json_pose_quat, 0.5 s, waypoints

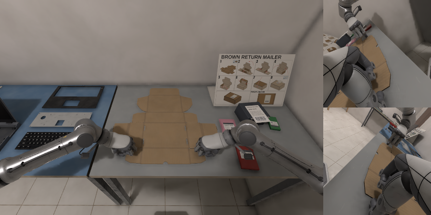R 436 -185 7, 0 18 -98, 1 98 18, 3, tips 15 23 121, 21 37 79, 6 47 80, -11 43 71. L 438 149 7, 0 -18 -98, 1 98 -18, 7, tips 15 -22 121, 22 -42 72, 6 -47 80, -11 -43 71. Base. Head 0 47. Camera 133 0 659, 68 0 -73, 0 -100 0
{"right": {"position": [0.436, -0.185, 0.007], "rotation": [0.001, 0.003, 0.996, 0.088], "gripper": 0.003, "thumb": [0.015, 0.023, 0.121], "index": [0.021, 0.037, 0.079], "middle": [0.006, 0.047, 0.080], "ring": [-0.011, 0.043, 0.071]}, "left": {"position": [0.438, 0.149, 0.007], "rotation": [0.000, -0.003, -0.996, 0.088], "gripper": 0.007, "thumb": [0.015, -0.022, 0.121], "index": [0.022, -0.042, 0.072], "middle": [0.006, -0.047, 0.080], "ring": [-0.011, -0.043, 0.071]}, "base": [0.000, 0.000, 0.000], "head": [-0.001, 0.819]}

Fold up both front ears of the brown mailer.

{"right": {"position": [0.436, -0.177, 0.007], "rotation": [-0.001, 0.005, 0.996, 0.087], "gripper": 0.005, "thumb": [0.016, 0.023, 0.122], "index": [0.022, 0.041, 0.073]}, "left": {"position": [0.438, 0.141, 0.007], "rotation": [0.000, -0.003, -0.996, 0.086], "gripper": 0.009, "thumb": [0.014, -0.020, 0.123], "index": [0.022, -0.045, 0.069], "middle": [0.007, -0.047, 0.081]}, "base": [0.000, 0.000, -0.001]}
